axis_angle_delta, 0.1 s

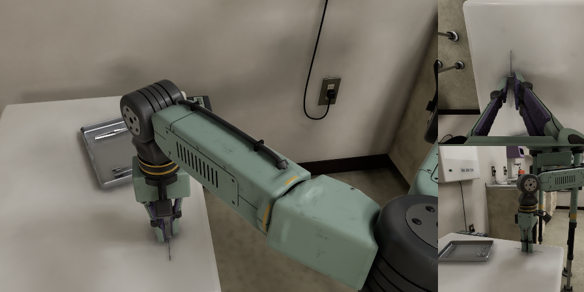R 696 -35 718, 0 0 -100, 100 -1 0, 11. Camera 683 414 1277, -13 -75 -65, -99 16 1

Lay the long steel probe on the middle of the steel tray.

position: 0.0 -0.1 1.4; rotation: -0.79 0.60 -0.12 0.1; gripper: 0.0
